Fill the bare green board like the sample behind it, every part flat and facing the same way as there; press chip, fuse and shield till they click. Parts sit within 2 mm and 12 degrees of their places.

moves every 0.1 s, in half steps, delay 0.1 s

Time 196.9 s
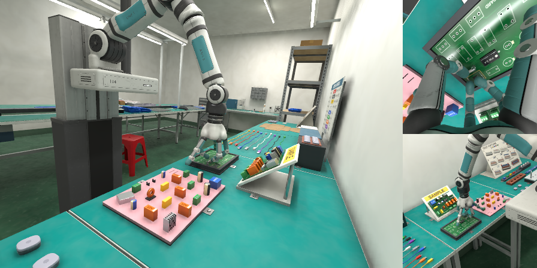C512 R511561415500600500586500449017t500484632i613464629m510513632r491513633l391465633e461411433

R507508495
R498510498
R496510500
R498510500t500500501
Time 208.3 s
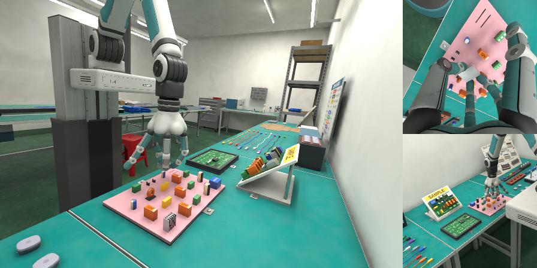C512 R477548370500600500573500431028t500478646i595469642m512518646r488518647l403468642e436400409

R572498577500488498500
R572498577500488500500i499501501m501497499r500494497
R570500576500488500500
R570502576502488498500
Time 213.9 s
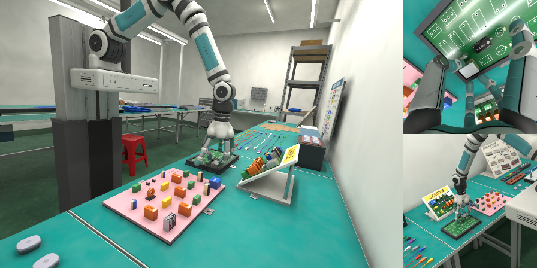C512 R516558412500600501587500451038t500471647i600468639m515521646r484521646l398467639e461412432

R509494493i508497494m501501500
R519492488498500502500i506498495
R524496487i505498496
R522500486l497499497
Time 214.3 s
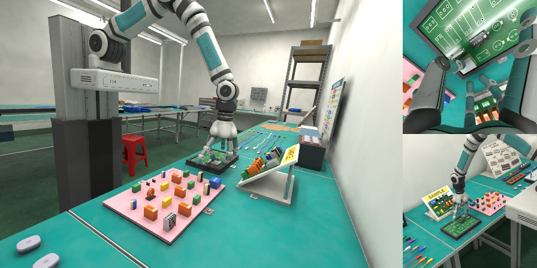C512 R520557410500600500587500452038t500473647i611464631m516522646r484522647l390464632e461413431

R511502491
R502506496500500498500i501500499
R498510500t500499500
R498512500
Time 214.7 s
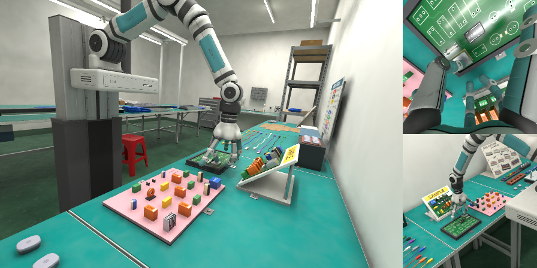C512 R522558409500600500587500452038t500473647i612463629m516522646r484522647l389464631e463415431

R498516500
R498518500
hold
Rt500497502
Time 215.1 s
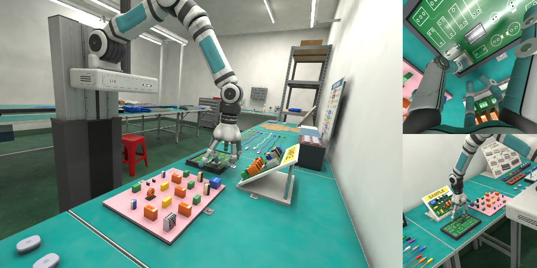C512 R522559409499600500588501452038t500474645i613464629m516522646r484522647l389464631e463417430

R498506498
R498496500t500497503
R498490500t500497503
R496486500t500497502
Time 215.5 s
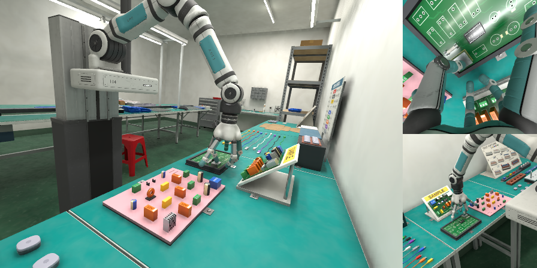C512 R522558409499600500587501452039t500473647i613464629m516522646r484522647l389464631e463416430

R496488500
Rt500501499
hold
R498498500t500502499
R496494500t500504499r501498499
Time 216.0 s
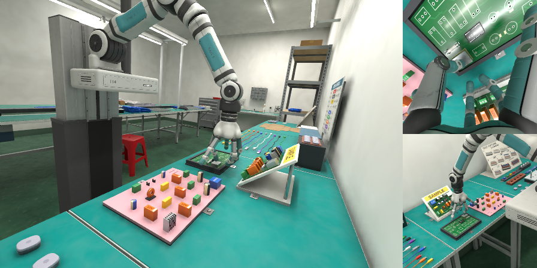C512 R522557409500600500587500451039t500472647i613464629m516522646r484522647l389464631e462415431

R489482493t500506500m498497501r503495500
R476472481t500506500
R457476467t500505500m497497500
R437488453t500504500m497495500r502497500
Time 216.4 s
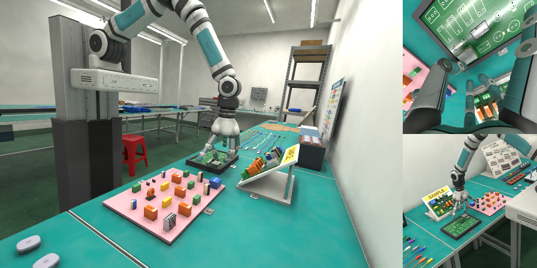C512 R519553406500600500587500452031t500478647i613464629m515520647r487519647l389464631e460411430

R426494443t500503499i499500501m498497499r502498499
R420498439500502500500t500506497i496501503m497495497r503495497l501500501
R416500438t500500499i501500500m499498500r501499500l498499498
R419498436t500499501i501500499
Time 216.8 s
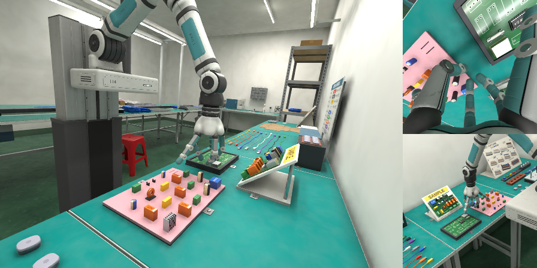C512 R503552393501600500587500451021t500483645i611464631m512516645r489515645l390464632e453406423

R419498436
R417498436t500499501
R416498438
R418498438
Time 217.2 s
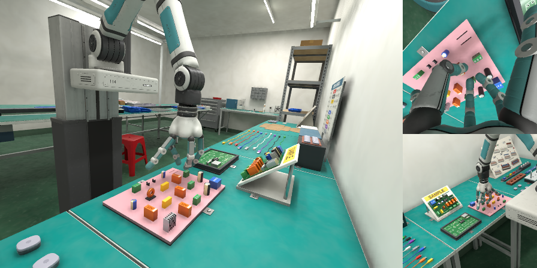C512 R485552379501600500587500451023t500481647i613464629m512516647r489516647l388463630e444403414

R418500438
R420502439500502502500
R424510443
R433520450
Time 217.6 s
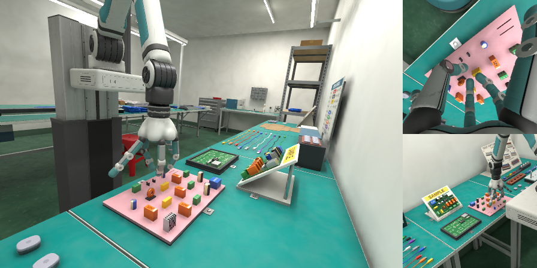C512 R467553365500600501587500450023t500481647i613464629m512516647r489516647l387463629e435402406

R452522464
R470518478
R487508490
R496502498
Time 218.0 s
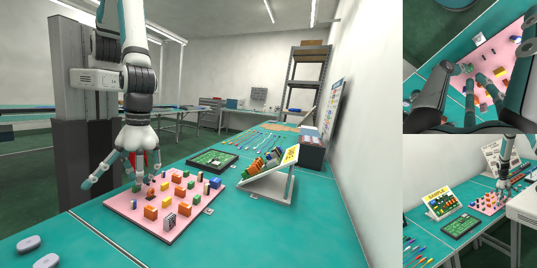C512 R458557358500600501587500450023t500481647i613464629m512516647r489516647l387463629e430405399

hold
R498498502
hold
hold
R500498502
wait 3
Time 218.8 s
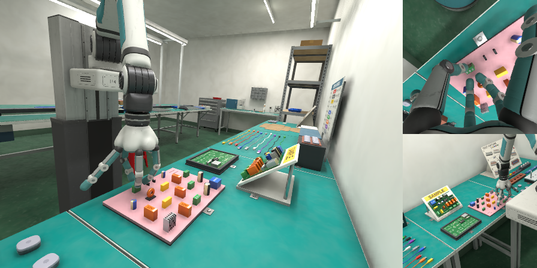C512 R458558358500600500587500450023t500481647i613464629m512516647r489516647l387463629e430405399

R498510502
R498520502
R500520502
R500514502
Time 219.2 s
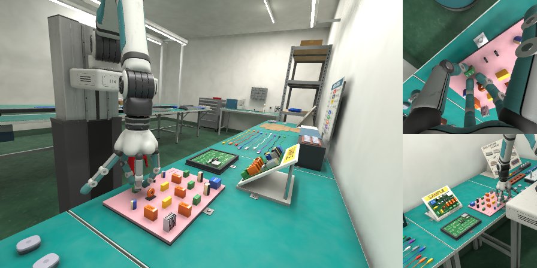C512 R458560358500600500587500450023t500481647i613464629m512516647r489516647l387463629e431407398

hold
R498500500
hold
hold
Rt500502500m498498500r501498500
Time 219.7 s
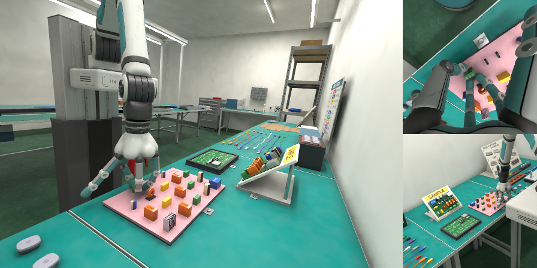C512 R458562358500600500587500450023t500481647i613464629m512516647r489516647l387463629e431409397

Rt500505500m496496500r503495500
Rt500505500
Rt500505500m496495500r503495500
Rt500503498i499500501m498497498r502497498
Rt500505497i497501503m497496497r503496497l503501503
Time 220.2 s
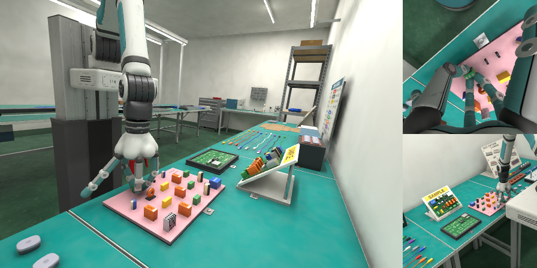C512 R458562358500600500587500450014t500485647i613464629m509512647r491512647l387463629e431409397

Ri495501504m498497497l505502505
Rt500505498i494502505m498497499l506502505
Ri494502505r502497499l505502504
Ri495502504l504501503
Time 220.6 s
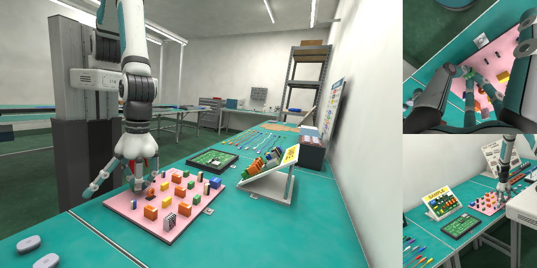C512 R458562358500600500587500450011t500486646i609465632m507511646r492511646l392465633e431409397

Ri495502504m498496498l505502504
R498496502i494502504r502496498l506502504
R498488502
R500476502i495501503
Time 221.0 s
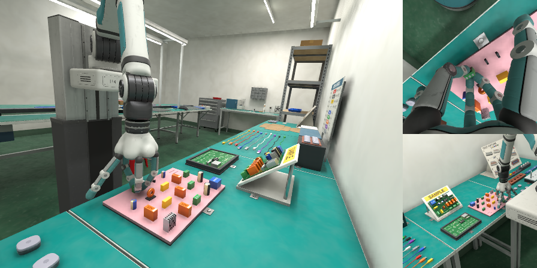C512 R458562358500600500587500450011t500486646i603467637m507511647r492511647l397467638e431409397

R505462513l503501502
R513454528
R527464549
R538480571
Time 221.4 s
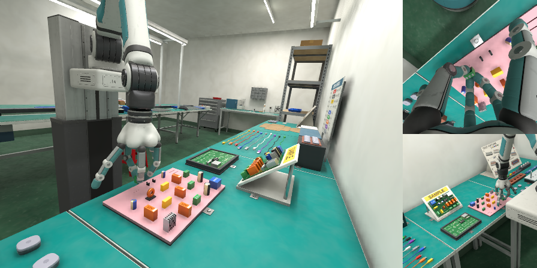C512 R459555361500600500587500450011t500486646i598468640m507511647r492511647l402468640e430403401

R547492584
R552496592
R552498594
R552498594
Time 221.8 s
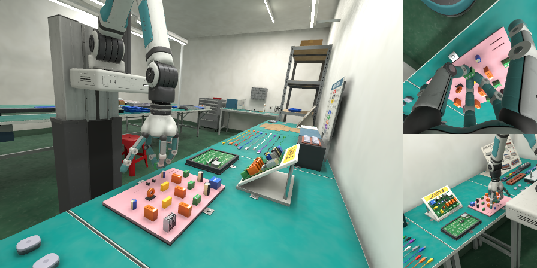C512 R470552379500600500587500450011t500486646i598468640m507511647r492511647l403468641e437399411

R552498594
R552498594500498498500
R550500594
R550500594m499496498r501496498
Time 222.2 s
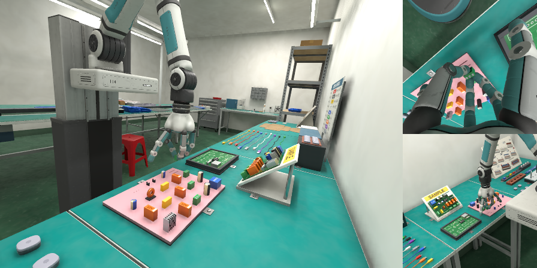C512 R482552400500600499587500450011t500486646i598468640m507511647r492511647l403468641e445397423

R552498592
R552498592
R550504590
R547508586
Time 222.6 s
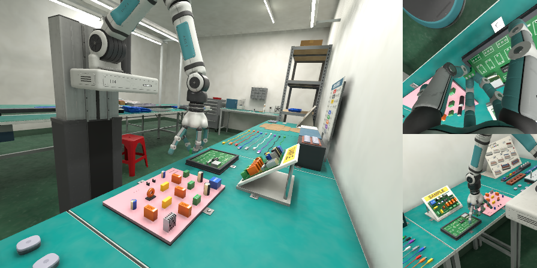C512 R493552421500600499587500451011t500486646i598468640m508511647r492511646l403468641e451398436

R538516571
R526524551
R513522528
R505512509
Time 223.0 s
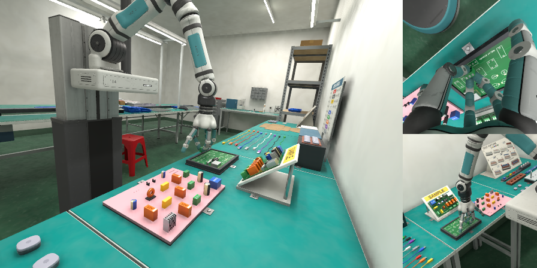C512 R502556437500600499587500451011t500486646i598468640m508511647r492511646l403468641e458402445

R500504500
R498500500
hold
hold
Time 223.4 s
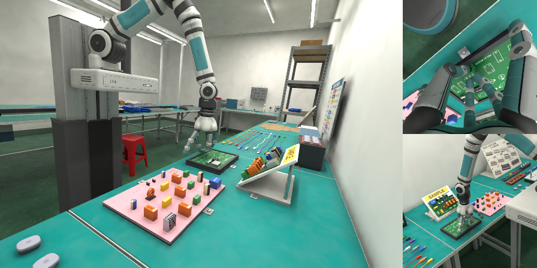C512 R503558438500600500587500451011t500486646i598468640m508511647r492511646l403468641e459404446

hold
hold
R496498498
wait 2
R498498498
Rm500496499r500496499
hold
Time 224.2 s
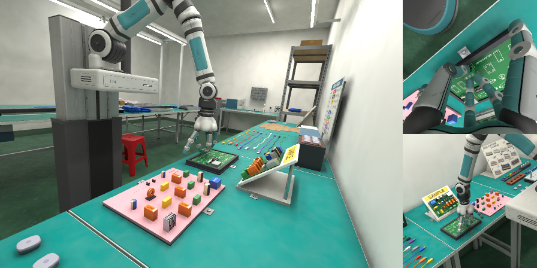C512 R503558438500600500587500451011t500486646i598468640m508511647r492511646l403468641e459404446

R498500500
R498502500502498502500
R498504500502496502500
R498504498
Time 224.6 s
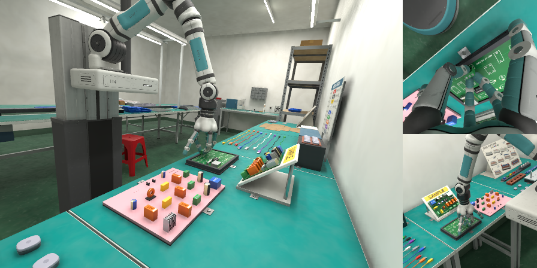C512 R503559438499600501588501452011t500486647i598468640m508511647r492510647l403468641e459404445

R496504500
R496504500
R498504500
R498502500
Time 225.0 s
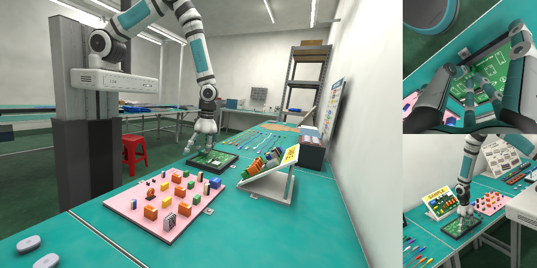C512 R503560438499600501588501452011t500486647i598468640m508511647r492510647l403468641e460405445

R496502500
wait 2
Rt500504498m499497498r500497498
Rt500501499m500499499r500499499
Rt500499500m500501500r500501500
Rm501501500
Rt500499500r499501500
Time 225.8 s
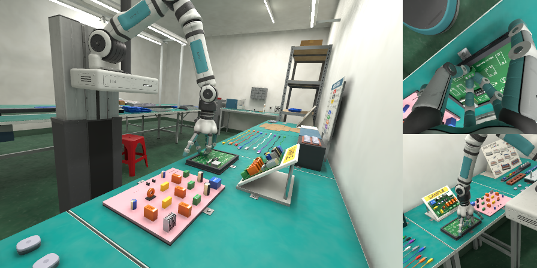C512 R503561438499600501588501452012t500485646i598468640m508511647r492511647l403468641e460406445

Rt500498500m501501500
Rt500496500m503503500r497503500
Rt500495500
Rt500495500
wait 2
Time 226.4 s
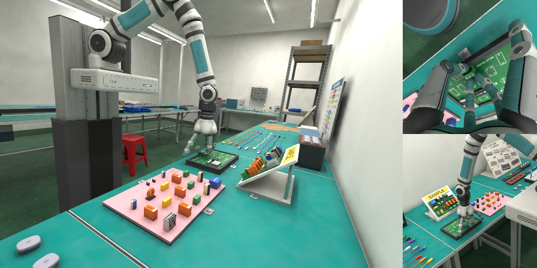C512 R503561438499600501588501452020t500481646i598468640m510514647r489514647l403468641e460406445

Rt500500501
Rt500502500i506498496l494498496
Rt500502500i509497494l489497492
Rt500502500i510497493l488496491
R500496500i508498494
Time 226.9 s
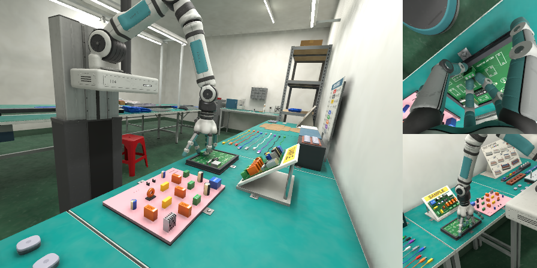C512 R503561438499600501588501452022t500480647i602466637m511515647r489515647l398467638e460406445

R500488500500500498500t500502500
R498476498498500498500
R491464487i502499498l499500499
R489456475i502499498l498499498
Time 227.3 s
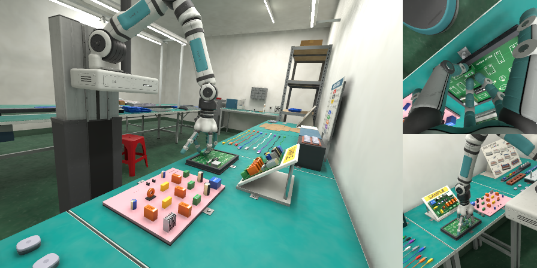C512 R503558438500600500588500452021t500482647i610465632m511515647r489515647l390464632e459404445

R479468451i502499498l498499498
R472482430500502500500l498499498
R467492416i502500499
R466498410500502500500i501500499l499500499
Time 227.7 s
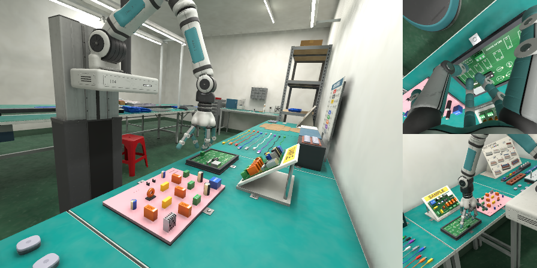C512 R499552428500600500588500452020t500482647i611464630m511515647r489515647l389464630e453399440

R464500407
R464498407
R464498407
R464498407498502500500
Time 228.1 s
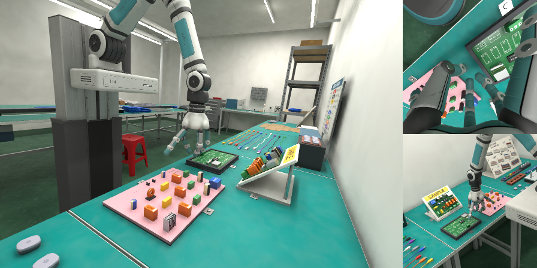C512 R492552407500600500587500451020t500482647i612464629m511515647r489515647l388464629e449399428

R464498407
R464498407500502500500
R462500407
R464502407
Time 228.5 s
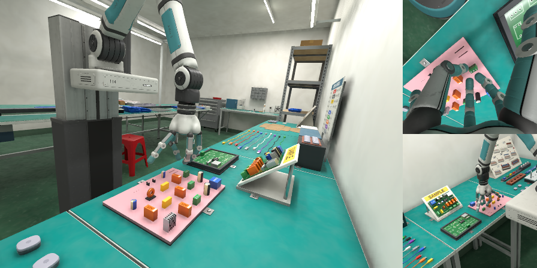C512 R485552387500600501587500450020t500482647i612464629m511515647r489515647l388464629e444400417

R467514416
R472524426498502500500
R478526447
R486518468
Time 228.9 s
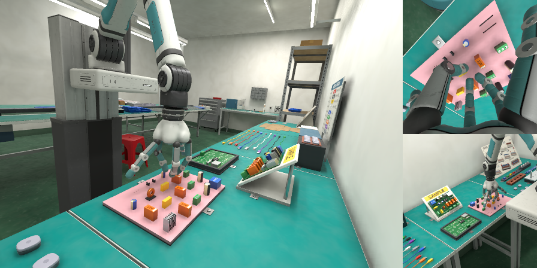C512 R478555368500600501586500450020t500482647i612464629m511515647r489515647l388464629e440406406

R494508485
hold
R498498502
hold
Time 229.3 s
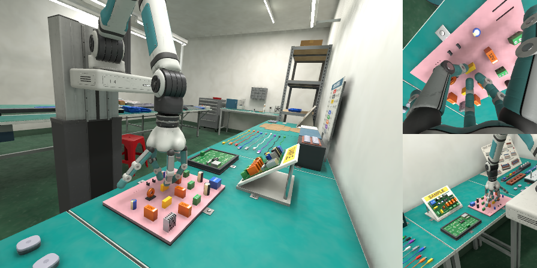C512 R476558363500600500586500449020t500482647i612464629m511515647r489515647l388464629e439408403

hold
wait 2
R500498502
hold
hold
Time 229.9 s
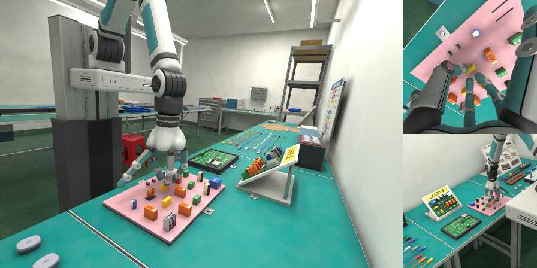C512 R476558364500600500586500449020t500482647i612464629m511515647r489515647l388464629e439408403

hold
R500510500
R500520500500498500500
R498522500
R498516502
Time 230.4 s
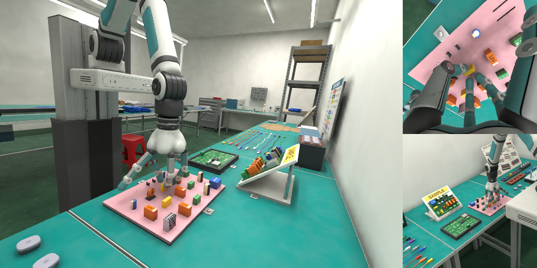C512 R476560364500600500587500450020t500482647i612464629m511515647r489515647l388464629e440410403

R498508502
hold
hold
hold
Rt500504500m498497500r503497500
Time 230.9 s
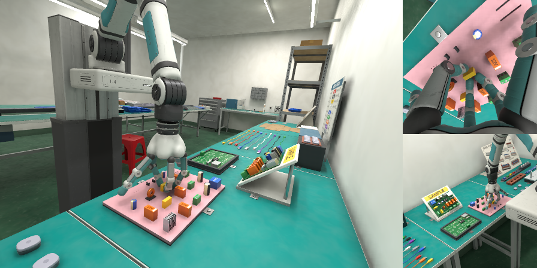C512 R476562364500600500587500450020t500482647i612464629m511515647r489515647l388464629e441412402

Rt500505500m497496500r504496500
Rt500506500m497496500r504496500
Rt500501499m499499499r501499499
Rt500505498i499500501m497496498r503496498l502501502
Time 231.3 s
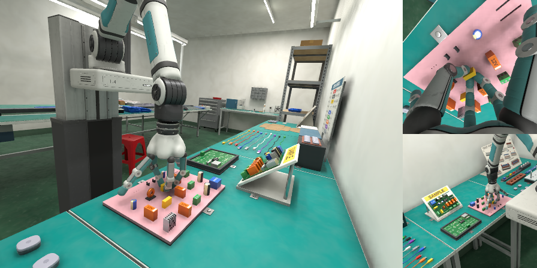C512 R476562364500600500587500450012t500487647i612464629m509512647r492512647l388464629e441412402

Rt500505497i497501503l505502504
Ri495501504l506502505
Ri494502505m498497498r502496498l506502505
Ri494502505l505501504
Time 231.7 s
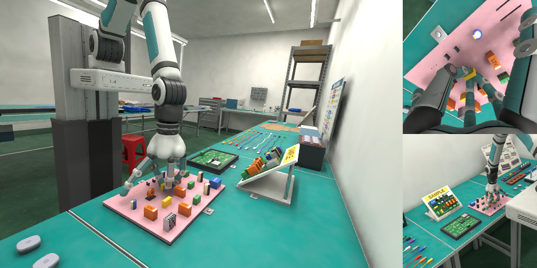C512 R476562364500600500587500450009t500488646i609465632m508511646r493511647l392465633e441412402

Ri495502504l505501504
Ri495502504l506502504
R498492500i495502504l506502504
R498482500
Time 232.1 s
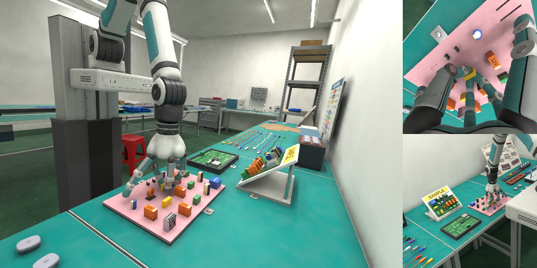C512 R476562364500600500587500450009t500488646i603467637m507511646r493510647l398467638e441412402

R501468506i495501503l503501502
R508456519
R520458538
R533472560
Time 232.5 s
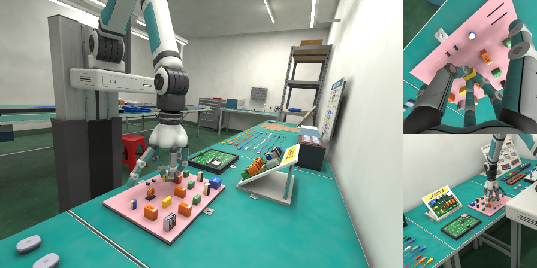C512 R478555366500600500587500450009t500488646i598468640m507511646r493510647l402468640e439407405

R545486580
R550494590
R552498592
R554500595
